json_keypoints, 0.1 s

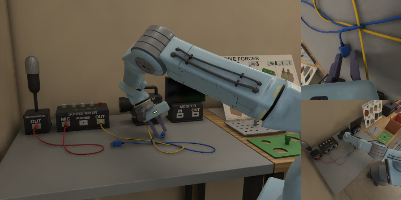R 580 -180 23, -45 -15 -88, 66 60 -44, 22. Camera 62 598 372, 56 -79 -24, -82 -58 0
{"arm": {"points": [634.6, -162.1, 128.8, 566.4, -192.5, 32.5, 594.2, -167.1, 14.0]}}

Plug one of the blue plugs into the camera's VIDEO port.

{"arm": {"points": [631.7, -164.2, 126.3, 564.4, -193.9, 29.3, 592.2, -168.6, 11.2]}}
